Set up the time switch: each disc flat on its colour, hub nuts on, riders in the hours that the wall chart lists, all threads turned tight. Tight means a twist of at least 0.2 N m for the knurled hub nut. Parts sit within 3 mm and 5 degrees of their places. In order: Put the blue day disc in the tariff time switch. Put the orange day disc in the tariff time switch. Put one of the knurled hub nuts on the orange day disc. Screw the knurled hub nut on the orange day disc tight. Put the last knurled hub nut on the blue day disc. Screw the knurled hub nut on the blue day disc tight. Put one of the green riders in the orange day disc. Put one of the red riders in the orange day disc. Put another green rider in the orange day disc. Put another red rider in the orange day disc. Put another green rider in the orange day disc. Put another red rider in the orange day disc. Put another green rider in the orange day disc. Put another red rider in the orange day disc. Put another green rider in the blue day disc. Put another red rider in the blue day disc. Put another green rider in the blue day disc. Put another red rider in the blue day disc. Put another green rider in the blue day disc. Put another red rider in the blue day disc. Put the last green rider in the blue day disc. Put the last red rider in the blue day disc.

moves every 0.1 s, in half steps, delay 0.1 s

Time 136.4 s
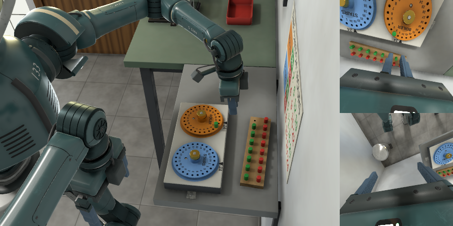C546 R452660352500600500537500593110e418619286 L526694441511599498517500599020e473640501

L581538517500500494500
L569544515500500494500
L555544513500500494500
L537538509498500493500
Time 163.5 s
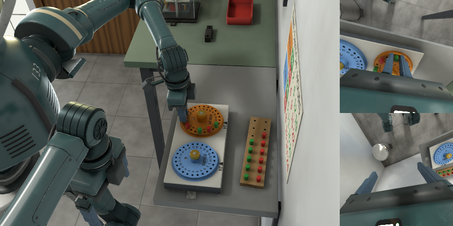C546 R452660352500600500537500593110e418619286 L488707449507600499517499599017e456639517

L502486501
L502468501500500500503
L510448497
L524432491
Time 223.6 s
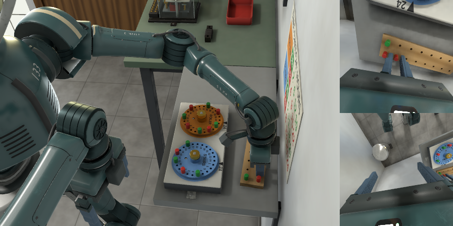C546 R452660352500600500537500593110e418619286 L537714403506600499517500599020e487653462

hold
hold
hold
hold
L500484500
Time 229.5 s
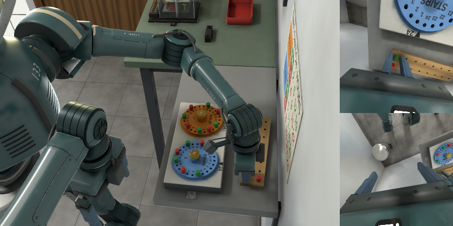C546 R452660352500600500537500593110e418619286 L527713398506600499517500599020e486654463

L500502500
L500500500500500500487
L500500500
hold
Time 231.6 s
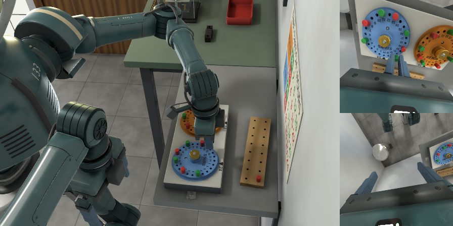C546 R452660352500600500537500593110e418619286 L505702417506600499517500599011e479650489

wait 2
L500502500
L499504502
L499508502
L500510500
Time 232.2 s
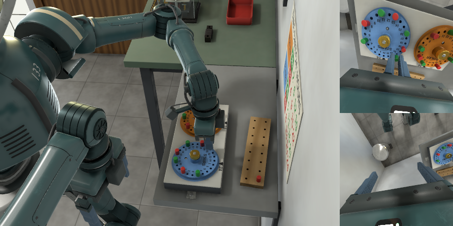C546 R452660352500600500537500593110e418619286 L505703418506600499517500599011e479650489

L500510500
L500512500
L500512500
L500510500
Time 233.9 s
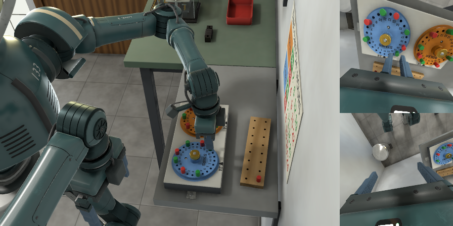C546 R452660352500600500537500593110e418619286 L507697416506600499516500599020e481648487

L563484452
L569504448
L569522448
L568534449
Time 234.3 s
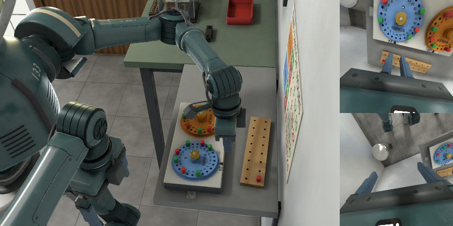C546 R452660352500600499537500593110e418619286 L520695406505600499516500599020e486647472

L562542454
L551544463
L537542473
L522536484
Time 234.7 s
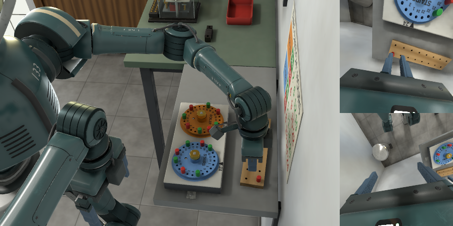C546 R452660352500600499537500593110e418619286 L532704397505600499516500599020e488650458

L511528493
L505518498
L501510498
hold
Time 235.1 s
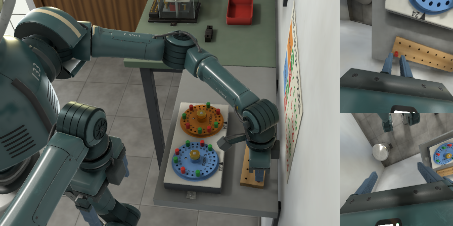C546 R452660352500600500537500593110e418619286 L535709395506600499516500599020e488651456

hold
hold
L501510503
L501522503
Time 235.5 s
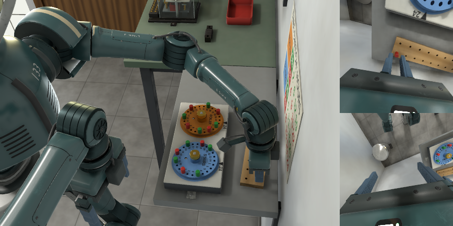C546 R452660352500600500537500593110e418619286 L535710396506600499516500599020e488652456

L500522500
L499514497
L500508500
hold
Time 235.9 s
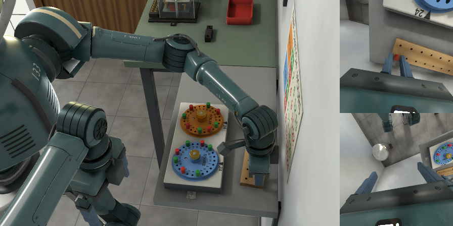C546 R452660352500600500537500593110e418619286 L535713395506600499516500599020e487653456

L502502501
L500502500500500500487
hold
hold
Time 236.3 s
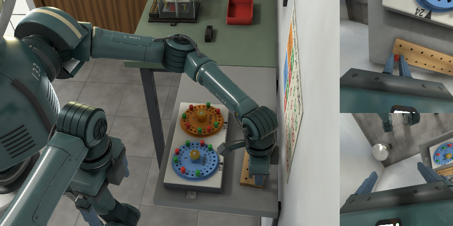C546 R452660352500600500537500593110e418619286 L535714396506600499516500599011e487653456

hold
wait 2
L500482500
L496464501
L475454510
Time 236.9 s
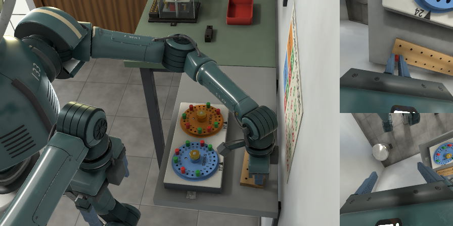C546 R452660352500600500537500593110e418619286 L535711396506600499516500599011e488652457

L450456523
L427462534
L414470540
L415480538
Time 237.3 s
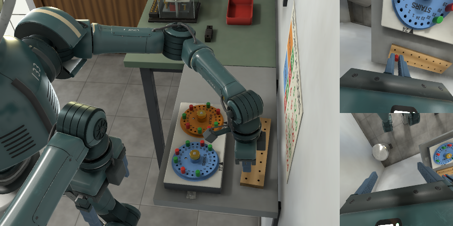C546 R452660352500600500537500593110e418619286 L525703400507600499516500599011e487650467

L426490531
L447502524
L468512514
L483514507
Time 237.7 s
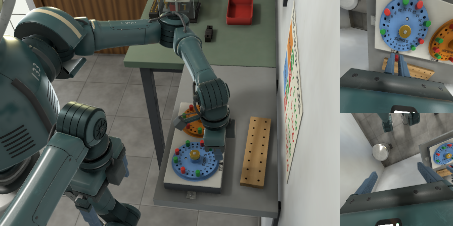C546 R452660352500600500537500593110e418619286 L509700407507600499516500599011e484650479

L495512502
L500506500
hold
hold
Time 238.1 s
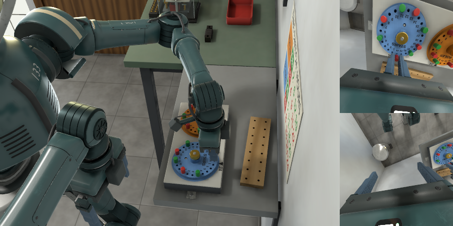C546 R452660352500600500537500593110e418619286 L507703408506600499516500599011e483651480

L500502500
L500504500
L499508502
L499510502
L500510500
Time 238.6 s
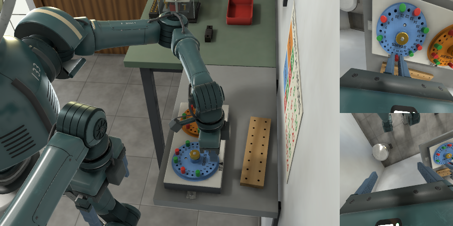C546 R452660352500600500537500593110e418619286 L507704408506600499516500599011e483651480

L500510500
L500512500
L500512500
L500508500
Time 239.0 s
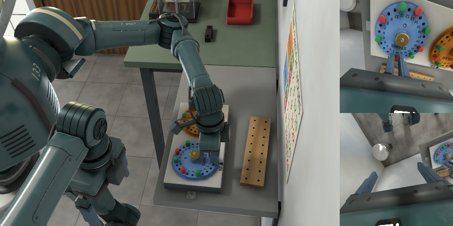C546 R452660352500600500537500593110e418619286 L507706408506600499516500599011e483652480

hold
hold
L500502500500500500510
L500502500500500500506
hold
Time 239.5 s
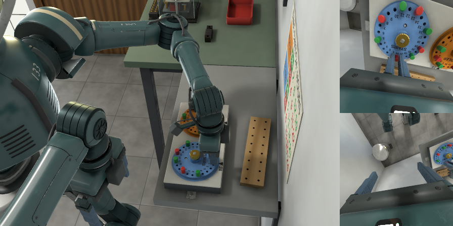C546 R452660352500600500537500593110e418619286 L507707408506600499516500599018e482652480

hold
L500492500
L500476500
L500460506500500500540
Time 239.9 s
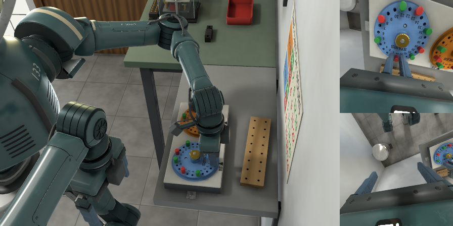C546 R452660352500600500537500593110e418619286 L507706408506600499516500599017e483652480

L497448527500500500540
L493446551499500502540
L488456576501500503540
L488466595501500503540
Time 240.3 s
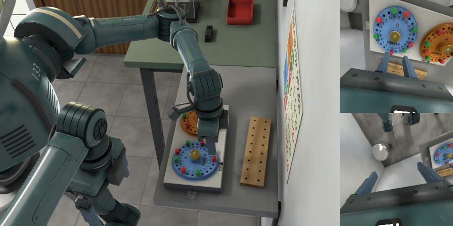C546 R452660352500600500537500593110e418619286 L506695416506600499516500599044e479646489

L486476603501500503540
L485482605501500503540
L485488605501500503540
L487490605501500503534
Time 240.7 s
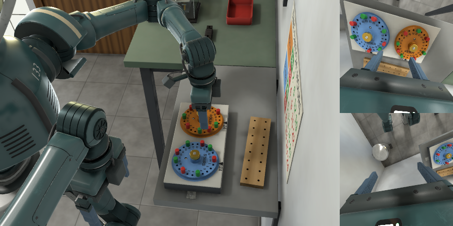C546 R452660352500600500537500593110e418619286 L503690436505600499516500599076e470642504

L486494607501500503500
L484494607501500503500
L485496605501500503500
L486498601
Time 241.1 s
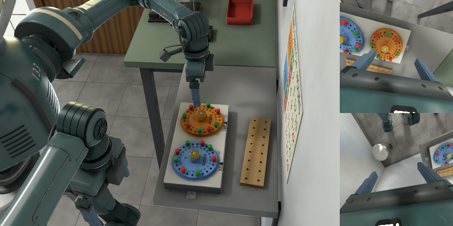C546 R452660352500600500537500593110e418619286 L500688462503600500516500599110e449635522

L488498589501500503500
L490500573
L493500551501500503500
L496500530
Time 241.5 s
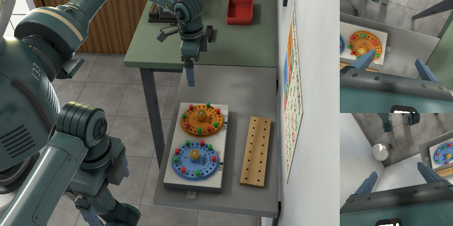C546 R452660352500600500537500593110e418619286 L497687479502600500517499599110e438630526

L499500515
hold
hold
hold
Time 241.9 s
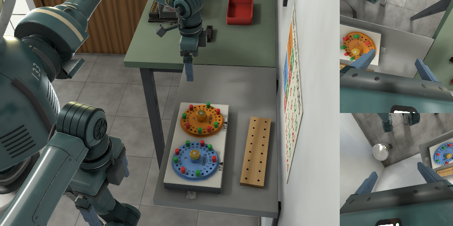C546 R452660352500600500537500593110e418619286 L497687483501600501517499599110e436629527

hold
hold
hold
hold
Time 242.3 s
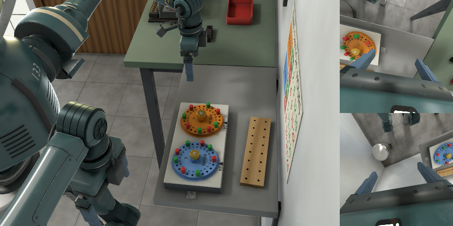C546 R452660352500600500537500593110e418619286 L497687483501600501517499599110e436629527

hold
hold
hold
hold
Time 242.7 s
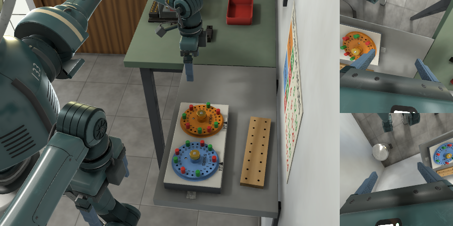C546 R452660352500600500537500593110e418619286 L497687483501600501517499599110e436629527

done
